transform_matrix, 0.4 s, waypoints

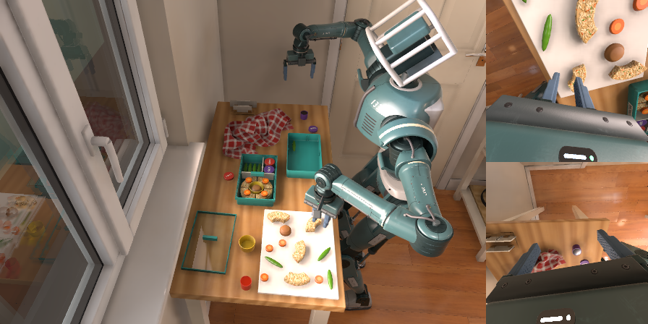R 359 -402 153, 0 -1 -100, -98 -19 1, 110. L 289 352 83, 0 -1 -100, 85 -53 0, 29. Base. Camera 438 1136 1099, 9 -71 -70, -100 -10 -3
right matrix: 0.192 -0.981 -0.005 0.359 -0.981 -0.192 -0.010 -0.402 0.008 0.007 -1.000 0.153; gripper: 0.110
left matrix: 0.534 0.845 -0.005 0.289 0.845 -0.534 -0.007 0.352 -0.009 0.000 -1.000 0.083; gripper: 0.029
base: 0.000 0.000 0.000

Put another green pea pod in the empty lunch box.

right matrix: 0.192 -0.981 -0.005 0.358 -0.981 -0.192 -0.011 -0.402 0.010 0.007 -1.000 0.153
left matrix: 0.619 0.785 -0.006 0.273 0.785 -0.619 -0.005 0.430 -0.008 -0.002 -1.000 0.070
